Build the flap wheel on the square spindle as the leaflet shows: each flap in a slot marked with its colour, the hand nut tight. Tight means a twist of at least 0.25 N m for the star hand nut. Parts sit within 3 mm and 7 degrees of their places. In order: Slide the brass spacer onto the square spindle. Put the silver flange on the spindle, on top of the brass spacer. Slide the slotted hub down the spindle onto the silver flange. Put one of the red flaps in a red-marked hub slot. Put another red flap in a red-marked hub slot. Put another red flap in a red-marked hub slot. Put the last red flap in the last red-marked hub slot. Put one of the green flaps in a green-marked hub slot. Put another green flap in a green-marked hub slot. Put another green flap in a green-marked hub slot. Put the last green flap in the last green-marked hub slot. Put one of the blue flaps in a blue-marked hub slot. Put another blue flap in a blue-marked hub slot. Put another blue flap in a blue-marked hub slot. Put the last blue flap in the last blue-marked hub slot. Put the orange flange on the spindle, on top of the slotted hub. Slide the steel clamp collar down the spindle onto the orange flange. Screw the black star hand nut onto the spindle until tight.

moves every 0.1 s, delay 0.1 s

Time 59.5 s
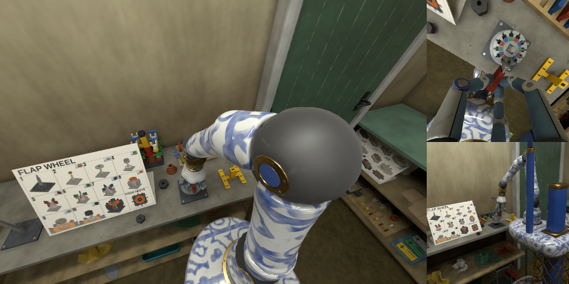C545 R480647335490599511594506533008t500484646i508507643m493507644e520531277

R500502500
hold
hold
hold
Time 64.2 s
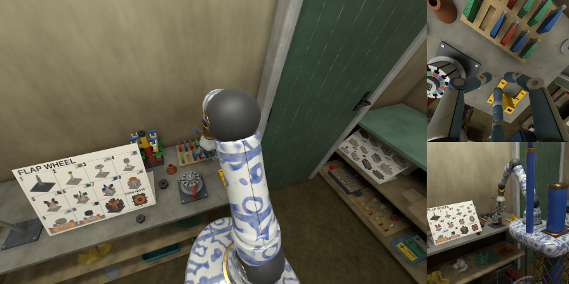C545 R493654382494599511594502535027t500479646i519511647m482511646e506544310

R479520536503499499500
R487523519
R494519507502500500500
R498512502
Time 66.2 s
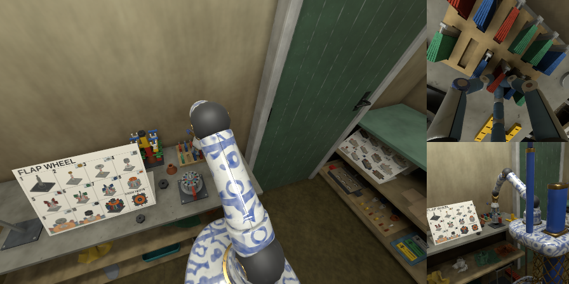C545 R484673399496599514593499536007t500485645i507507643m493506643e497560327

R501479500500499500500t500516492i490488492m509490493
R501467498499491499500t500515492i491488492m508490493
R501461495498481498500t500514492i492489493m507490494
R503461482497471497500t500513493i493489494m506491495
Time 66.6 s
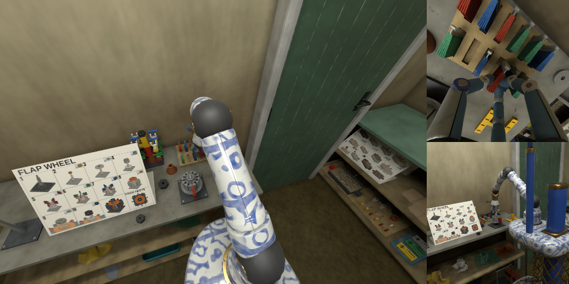C545 R484665398495599513591499540007t500485646i507507643m493506643e498556324

R505466467496463497500i494489494m505491495
R506471455496459498500t500515492m505490495
R507476450495458499500i494488494
R508479447495458500500
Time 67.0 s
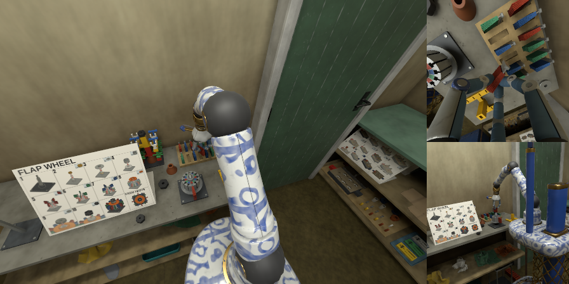C545 R485651386494600507561499579007t500484646i507506644m493506643e506546314

R508482446496458501500
R507487449496458502500
R506493456496459502500m504489496
R504505472496465502500
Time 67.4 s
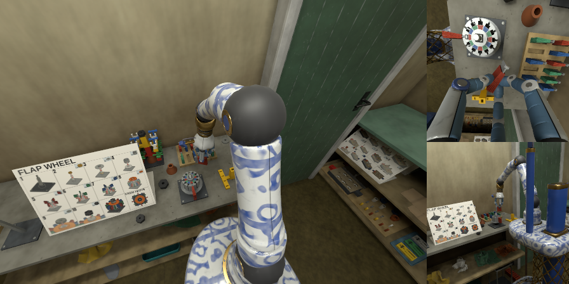C545 R488643364491600497505503600007t500484646i507506644m493506643e515537300

R502515486497474502500
R500516496498485502500i495488494m503490496
R500511499498495501500
R500505500i497488495m502490496
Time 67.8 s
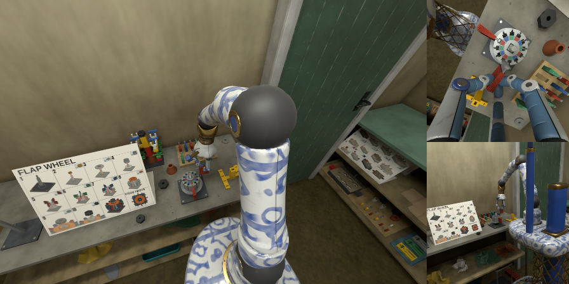C545 R489647356490599490467506594008t500484646i508506644m492506644e517536300

R500502500
R500501500t500513494i489493493m510493493
hold
hold
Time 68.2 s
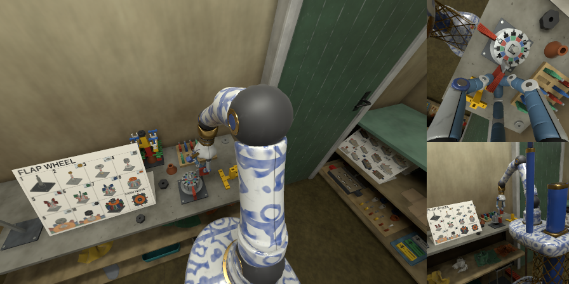C545 R489648356490599489467507594008t500484646i508506644m492506643e516537301

hold
R499502500502499498500
R499505501504499497500t500512494i491492493m508493494
R499505500503499498500
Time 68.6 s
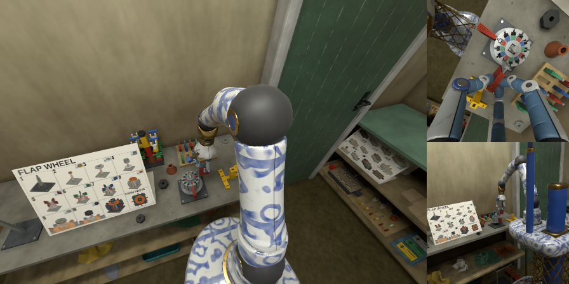C545 R489649356491599490466506594007t500484646i507506644m493506643e516537301

R500505500i492492494m507493495
R500506499
R499507499m507493494
R499506499
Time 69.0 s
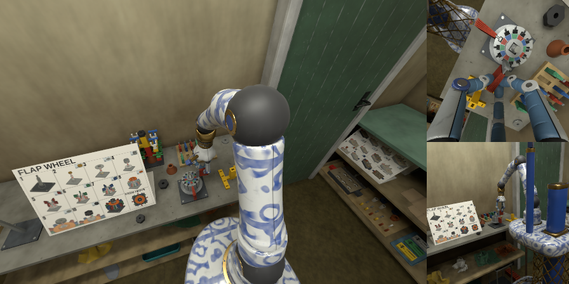C545 R489651357493599493465504594007t500484646i507506643m493506643e515537302

Rt500513494i492491494m509492493
R498503500t500514493i491490493m511490492
Rt500516492i489489491m513489490
R498502499
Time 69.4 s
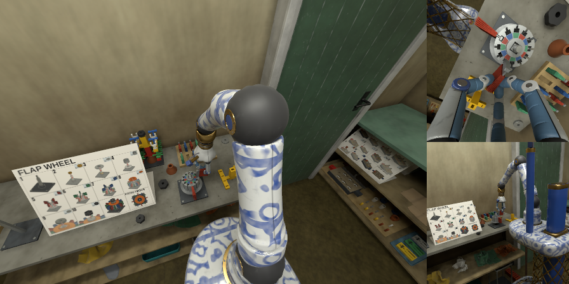C545 R489652357493599493465504594007t500485645i506507643m493507643e515538302

R498498499i489488491
R498494500
R499492500
R501492500i488490491m512490491
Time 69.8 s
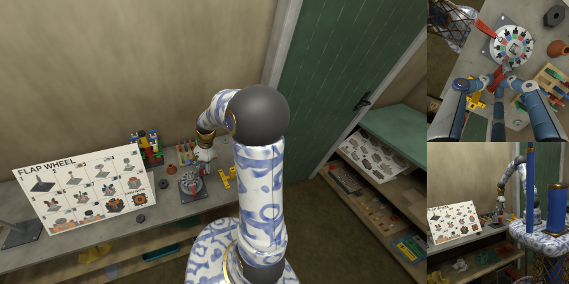C545 R489651356493599493465505594006t500484646i506506643m493507643e515537301

R501495500
hold
hold
R500499500
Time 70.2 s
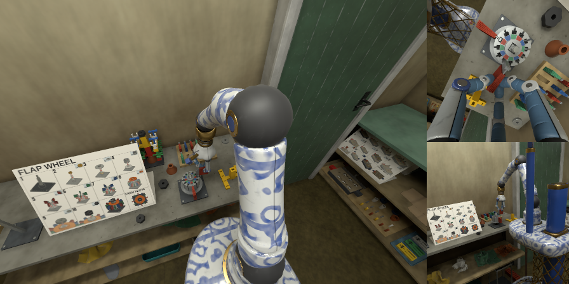C545 R489649357493600493465504594007t500485645i506507643m494507643e516537300

Rt500515493m511491492
hold
hold
R499502499500499496500t500514493i489490492m510491493
R499504499500499493500t500513493i490491493m509491493
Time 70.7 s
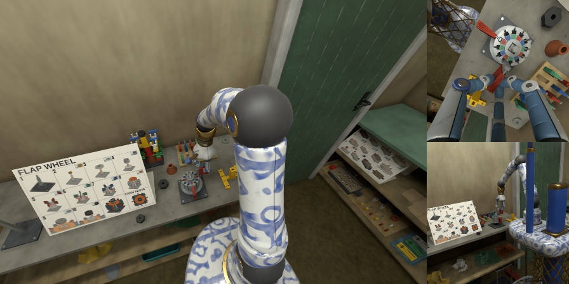C545 R489649357494600493465505594007t500485646i506507643m494507643e516537300

R498505500500499495500t500512494i491491494m508492494
R499504500i492492494
R500505499t500511494m507493495
R500507499
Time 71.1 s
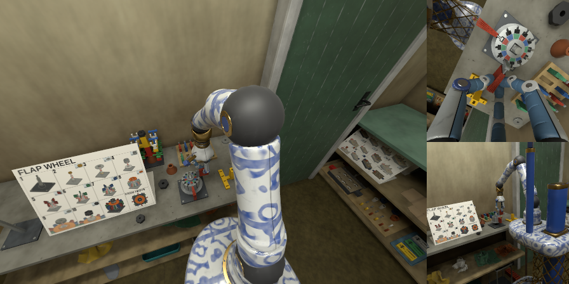C545 R489651356500600493464507593007t500485646i506507643m493507643e513538301

Ri493493494
R500502500
Rt500512494i491492493m508492494
Rt500513494i490491493m510491493
R500501500t500514493i489490492m511491492
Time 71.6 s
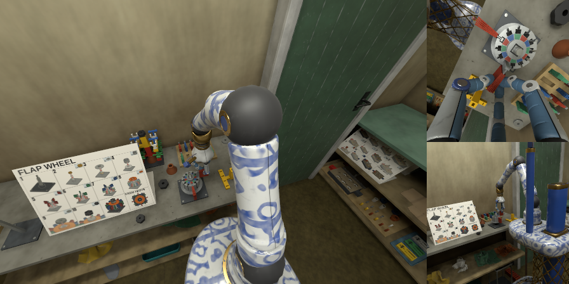C545 R489652356500600493464507593007t500485645i506507643m493507643e513538303

R500508500t500515493i488490492m511490492
R500516500
R500520500
R500519500t500513493i490491492m509491493
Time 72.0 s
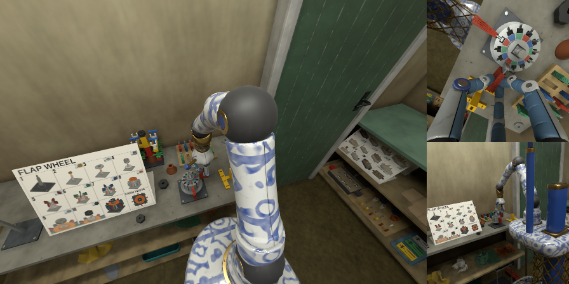C545 R489657356500600492464507593007t500485646i506507643m493507643e512539304

R500514500t500512494i492492494m508492494
R500508500t500511495i493493495m506493496
R500503500t500510495i494493495
Ri494493496m505494496
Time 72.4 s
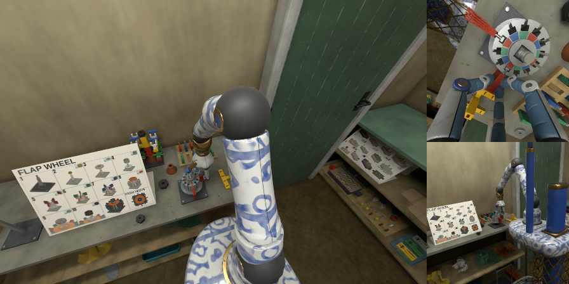C545 R489662356500600492464507593007t500485646i506507643m493507643e511541308

Rt500509496i495494497m505494497
hold
Rt500506497i497496497m503496497
R501500500t500502499i499498499m501499499
Rt500499500i501500500m499500500
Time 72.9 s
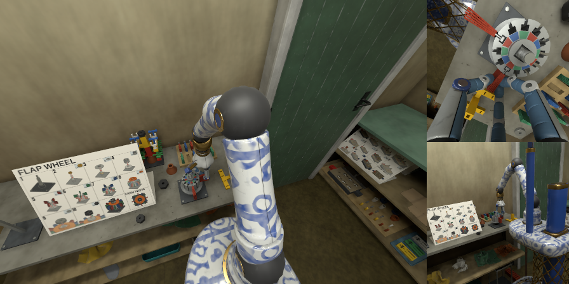C545 R489662356499600493464507593008t500484646i506507644m493507643e511541308

R501500500i501501500m499501500
R502500501t500499500i502501500m498501500
R503498501t500498500i503501500m498501500
R504496501t500494500i507503501m493503501
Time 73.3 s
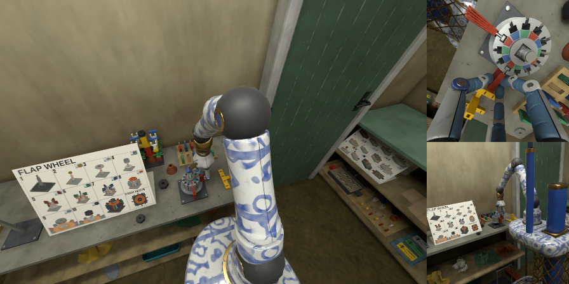C545 R489662356500600493464507593012t500482647i508508644m492508643e511541308

R503491501i509503502m492503502
R502488501t500497500i508503502m492502502
R501485500t500499500i506501502m494501502
R500483500500502500500i503500501
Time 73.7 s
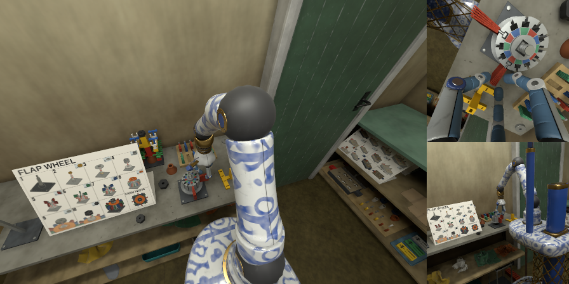C545 R490658357500600493464507593026t500477647i517511646m483511645e512540306

R497480503501508500500t500505499i496496499m504497499
R493480509503516500500t500502500i500499500m500499500
R485487522504525500500t500506498i494496497m506496497
R475496536505532500500t500499501i502501501m498501501
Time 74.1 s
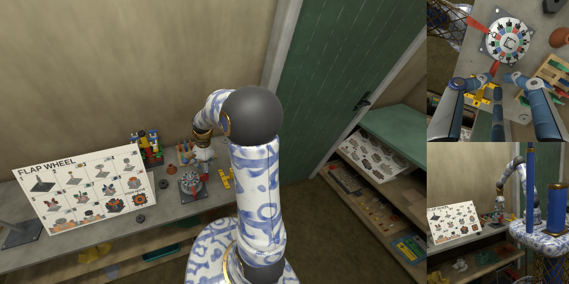C545 R488650360499600496480504598023t500480646i516509646m483510646e513538302

R468503545505535501500
R466506547506535502500
R465507548506535504500t500499500
R465508549506535505500
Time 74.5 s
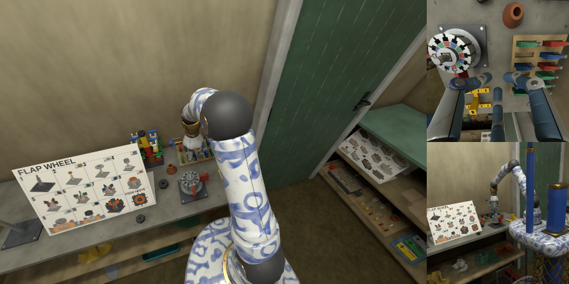C545 R475652378498600504530497595025t500479647i518510646m482510646e505544311

R465509550506535505500
R465510549507535506500
R466512546506535507500
R470515542506533507500
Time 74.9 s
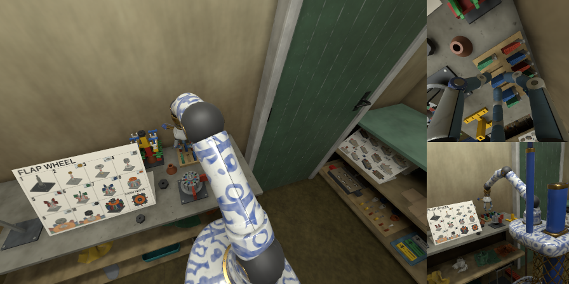C545 R461655399495599514573494568026t500479647i518510647m482510646e493557321

R480520529505528507500
R490522515504521506500
R497517505503512504500
R499511501
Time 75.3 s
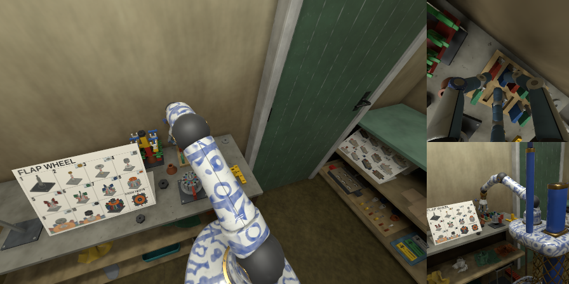C545 R454663410494598521593498537026t500479647i518510647m482510646e485569327

R500506500
R500503500
hold
hold
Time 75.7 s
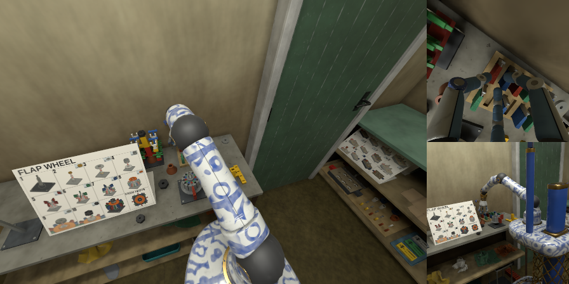C545 R453666410493597522594499535026t500479647i518510647m482510646e484570327

hold
R501510500
R501519501
R501518501
R501511500t500503500i498499500m502499500
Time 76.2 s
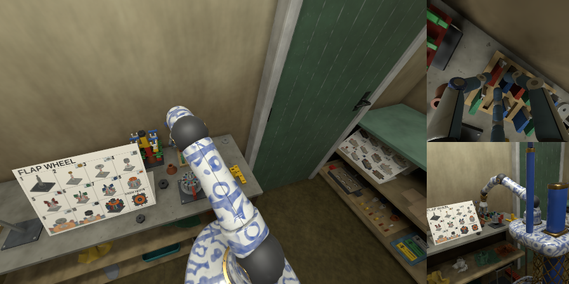C545 R454670410493597522594499535026t500479647i518510647m482510646e483571328

R501505499t500505500i496498500m504498500
R500502500t500505500i496498500
Rt500503499i496498499m504498499
Rt500513493i483490490m516491490
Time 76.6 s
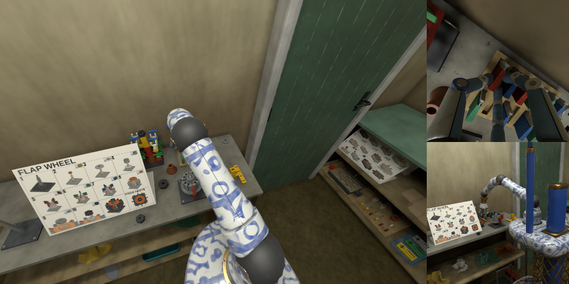C545 R454673410493597522594499535020t500483647i515509647m484509647e483573329

Rt500522487i473484480m526485481
Rm524485482
Rt500521488i483486487m516487488
R501492500i486486488m514487489
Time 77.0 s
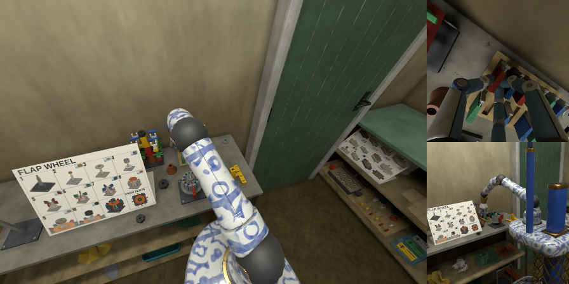C545 R454673410493597522594499535007t500485645i506507643m493507642e483573329

R501482500500499500500t500520489i487486489
R500473500500491497500t500519489i487485489m513487490
R500470499499479494500t500519490i488485490m512486491
R501470495497466491500
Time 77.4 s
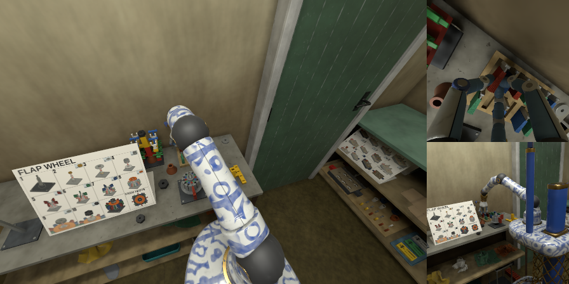C545 R454667410493597522592497540007t500485645i506507643m493507642e484570328

R504473490496455489500t500519490i489485490m510486491
R506476482496449488500t500518491i491486492m508487493
R509478474495448489500t500516491i493488493m505488494
R511480468494448490500t500514493i489492492m510492493
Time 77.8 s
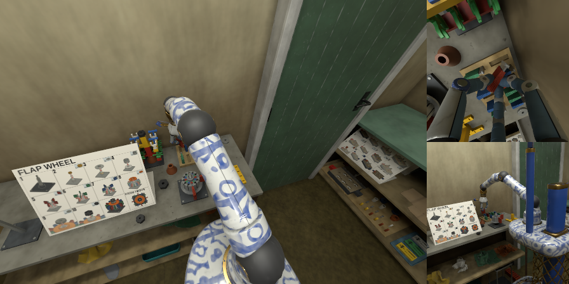C545 R455655406497599514552489585007t500484646i507506643m493506643e489565327

R511483465493448492500i490493493m509493494
R511486464492447493500t500513494i491493494m508494494
R512487464492447494500t500512494i492493494
R513487464491447495500m507494495
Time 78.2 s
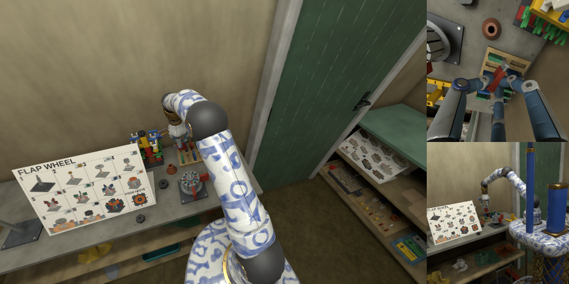C545 R460648392502600505478496597007t500484646i507506643m493506643e496556322

R512488463490448496500t500511495i493493495
R512490464489448498500m506493495
R511492465489447499500i492493494
R510497471488447501500
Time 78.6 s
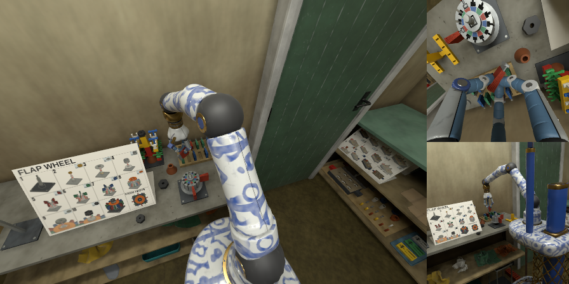C545 R465643377507600495417508555007t500484646i507506644m493507643e503549317

R507502478488449502500
R504509488489456502500
R501514495491465502500
R500514499494480501500
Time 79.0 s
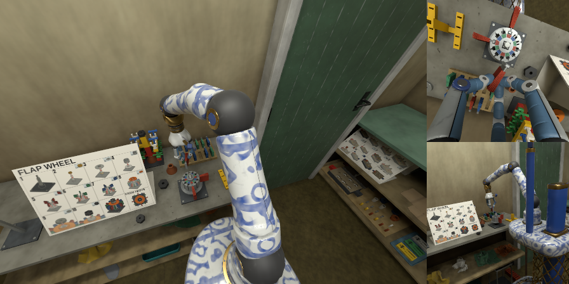C545 R468643367511598486402509484007t500484646i507506643m493506643e507548318

R500510499
R500505499500499500500
R500503500
hold
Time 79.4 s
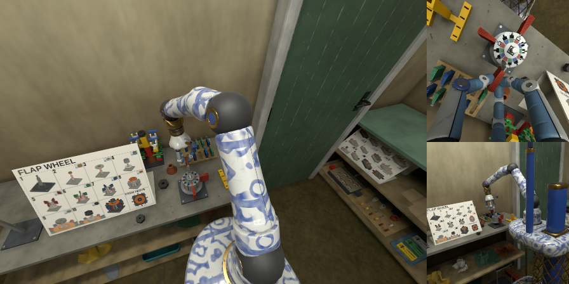C545 R468648366513598483406507467007t500484646i507506643m493506643e507551321

hold
hold
R499503500499498499500
R498506500499496499500
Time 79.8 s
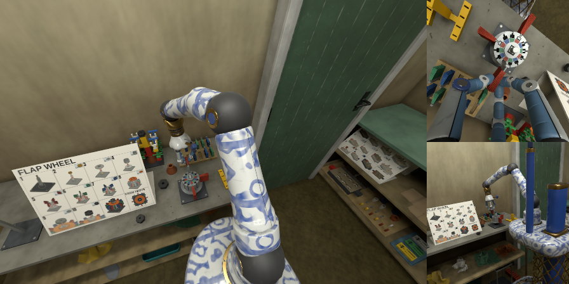C545 R468648367513598483406507466007t500484646i507506643m493506643e507551321

R498507500
R499505500
R500505500
R500507500
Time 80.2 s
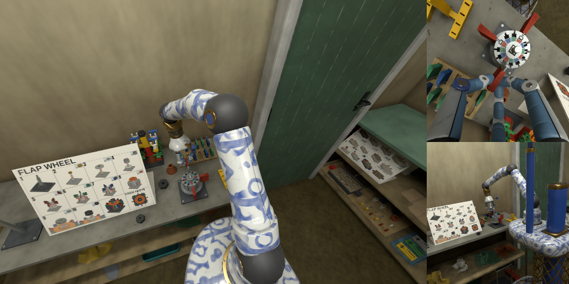C545 R467651367515597483407507463007t500484646i507506643m493506643e506552323

hold
R501502500
hold
hold
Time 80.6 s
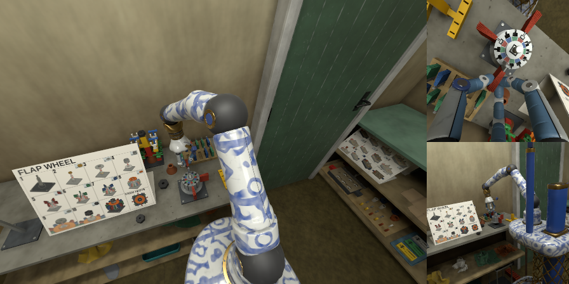C545 R468653367515597483407507463007t500484646i507506643m493506643e506553323

R500508500
R500517500
R501521500
R501519500500501500500
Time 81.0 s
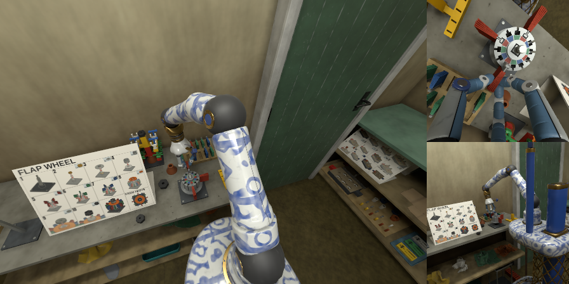C545 R468657366515597482407507463007t500484646i507506643m493506643e505554324

R501514500t500512494m507493495
R500508501
R500503500501500500500
Rt500513494i491492494m508493494
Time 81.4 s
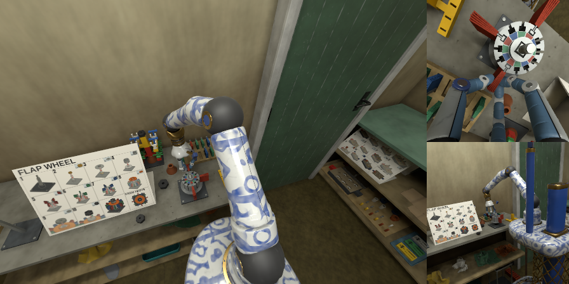C545 R468662367515597482407507464007t500484646i507507643m493507643e504556327

hold
Rm509492494
Rt500510495i493494495m506494495
R500500501t500503499i498498499m502498499
Rt500499500i501500500m499500500
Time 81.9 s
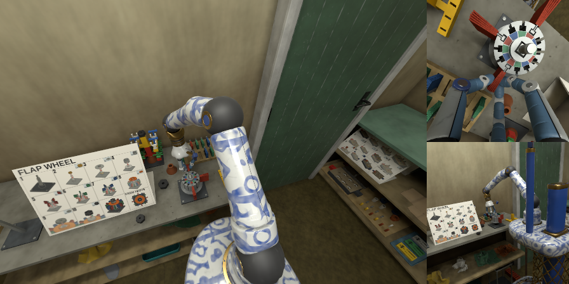C545 R468662366515597483407508464007t500484646i507507643m493507643e504556326

R499500502t500499500i501500500m499500500
R499499503t500498500i501501500m498501500
R499498504t500498500i502501500m497501500
R499496504t500495499i506503500m493503501
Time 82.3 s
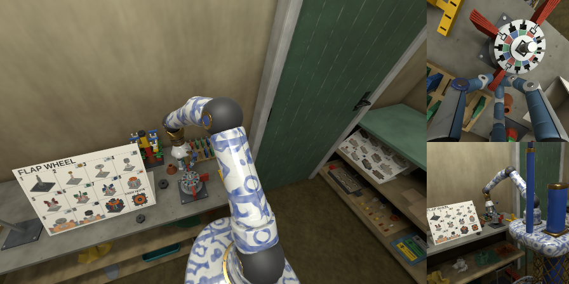C545 R468662367515597483407508464011t500482647i509508644m493508643e504557327

R499492502i508503501m491503502
R500487501t500497500i508503502m492503503
R500485501i506501502m494502502
R500484501500502500500t500501501i503500502m497500502
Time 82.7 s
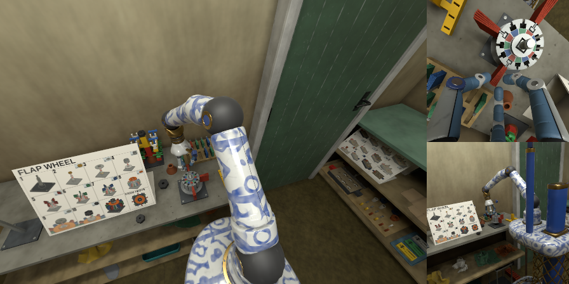C545 R467659368515597483407508464025t500477646i516511645m484511645e504556326

R500482501503511499500t500502499i498498499m502497499
R501481502506523498500t500510496i487492494m512492494
R501486507509537497500t500504499i496498499m504498499
R501493515511547497500t500508497i491495496m509495496
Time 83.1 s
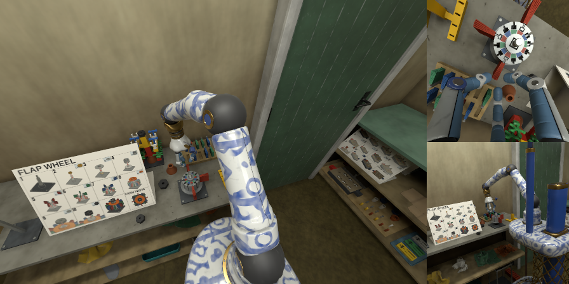C545 R467652369513598485402510480020t500480645i515509644m485509644e505552322

R501498524511552498500t500495503i508504504m493504504
R502501530511552500500i507504503
R503504534511552501500
R502505536511553502500
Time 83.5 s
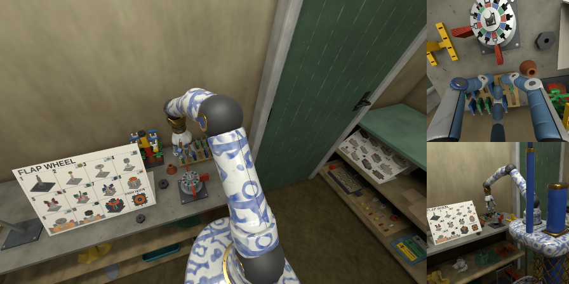C545 R468650378509599493415511551020t500481646i515509645m485509645e502552321

R502506537510553503500
R502507538509553505500
R502508537508553506500
R503508537508553507500
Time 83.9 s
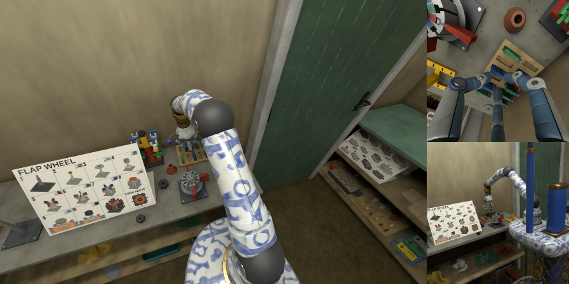C545 R469653394503600503475498597026t500479647i518511646m482510647e498557325

R502509536508552509500
R502511534507552510500
R502512528506552511500
R502514521505550512500
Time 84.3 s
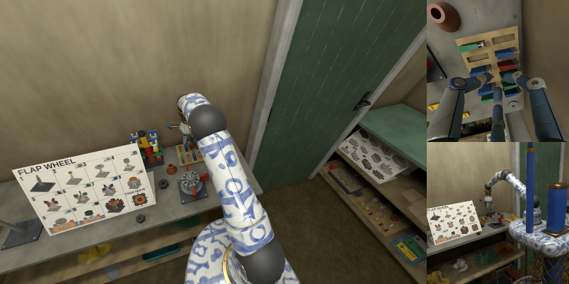C545 R470657409498599512550490586026t500479647i518511646m482510647e494564329

R501515511504542511500
R501516504503532509500
R500514500502518505500
R500510499501506502500
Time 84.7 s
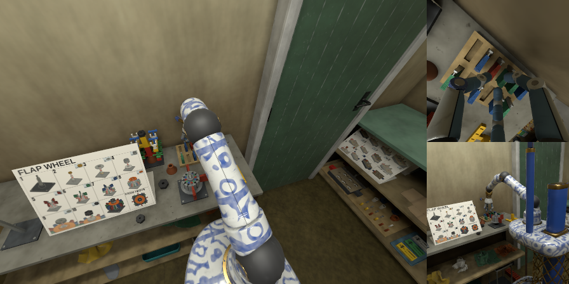C545 R470663415494598521591497540026t500479647i518511646m482510647e491567330

R500505499
R500502500
R500501500
hold
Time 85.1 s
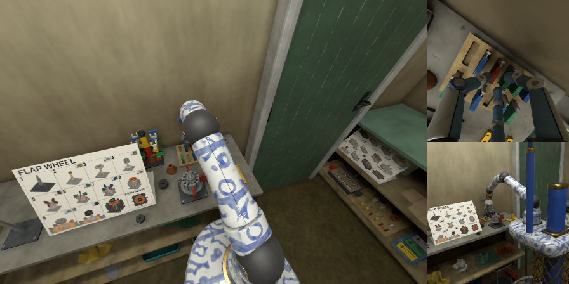C545 R470666415493597522594498535026t500479647i518511646m482510647e491568330

hold
R500499500
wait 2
R500509500
R500517499
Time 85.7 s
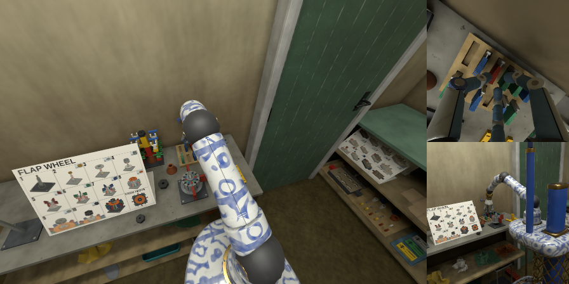C545 R470666415493597522593498536026t500479647i518511646m482510647e491568330

R500517499
R500510500t500504500i499499501m502499500
R501504500t500506500i497498501m504497500
R501502500i496497500
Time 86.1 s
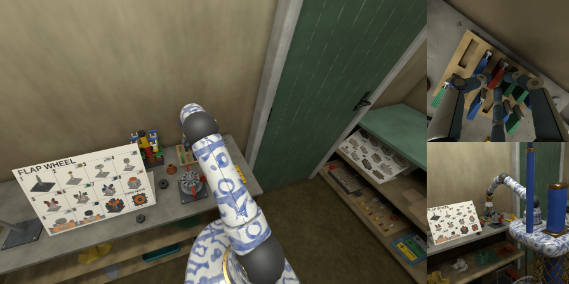C545 R470672415493597522593498536025t500479647i518511646m482510647e490571332

Rt500504498i495497498m505497498
Rt500511494i486492492m513492492
Rt500516491i480488487m520489487
Ri484490490m516490490
